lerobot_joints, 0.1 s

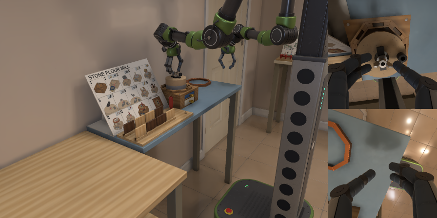R joints 29 -8 102 32 -70 123, 435 -357 962, 0 0 -100, -93 -38 0, 26, tips 0 -22 146, 12 20 147, -12 21 147. L joints -9 19 77 44 -95 92, 563 58 1010, 0 -7 -100, -18 -98 7, 40, tips 0 29 145, 12 -28 147, -12 -28 146. Torso joints 834. Base. Camera -306 1272 1387, 57 -73 -38, -79 -61 -3
{"right_j1.pos": 29.4, "right_j2.pos": -7.9, "right_j3.pos": 102.0, "right_j4.pos": 32.4, "right_j5.pos": -69.8, "right_j6.pos": 123.5, "right_grip.pos": 20, "right_thumb_x.pos": 0.0, "right_thumb_y.pos": -21.9, "right_thumb_z.pos": 145.7, "right_index_x.pos": 11.5, "right_index_y.pos": 20.4, "right_index_z.pos": 146.5, "right_middle_x.pos": -11.5, "right_middle_y.pos": 21.0, "right_middle_z.pos": 146.7, "left_j1.pos": -8.8, "left_j2.pos": 18.7, "left_j3.pos": 76.9, "left_j4.pos": 44.4, "left_j5.pos": -94.5, "left_j6.pos": 92.5, "left_grip.pos": 31, "left_thumb_x.pos": 0.0, "left_thumb_y.pos": 28.7, "left_thumb_z.pos": 145.4, "left_index_x.pos": 11.5, "left_index_y.pos": -28.0, "left_index_z.pos": 146.6, "left_middle_x.pos": -11.5, "left_middle_y.pos": -27.9, "left_middle_z.pos": 146.1, "t1.pos": 833.7, "forward.pos": 0.0, "left.pos": 0.0, "turn_left.pos": 0.0}

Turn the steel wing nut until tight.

{"right_j1.pos": 29.4, "right_j2.pos": -7.9, "right_j3.pos": 102.0, "right_j4.pos": 32.4, "right_j5.pos": -69.8, "right_j6.pos": 123.5, "right_grip.pos": 20, "right_thumb_x.pos": 0.0, "right_thumb_y.pos": -22.5, "right_thumb_z.pos": 145.2, "right_index_x.pos": 11.5, "right_index_y.pos": 20.7, "right_index_z.pos": 146.6, "right_middle_x.pos": -11.5, "right_middle_y.pos": 21.5, "right_middle_z.pos": 146.8, "left_j1.pos": -9.2, "left_j2.pos": 21.1, "left_j3.pos": 74.4, "left_j4.pos": 40.5, "left_j5.pos": -95.0, "left_j6.pos": 92.9, "left_grip.pos": 31, "left_thumb_x.pos": 0.0, "left_thumb_y.pos": 29.6, "left_thumb_z.pos": 145.3, "left_index_x.pos": 11.5, "left_index_y.pos": -28.2, "left_index_z.pos": 146.5, "left_middle_x.pos": -11.5, "left_middle_y.pos": -28.1, "left_middle_z.pos": 146.0, "t1.pos": 833.7, "forward.pos": 0.0, "left.pos": 0.0, "turn_left.pos": 0.0}
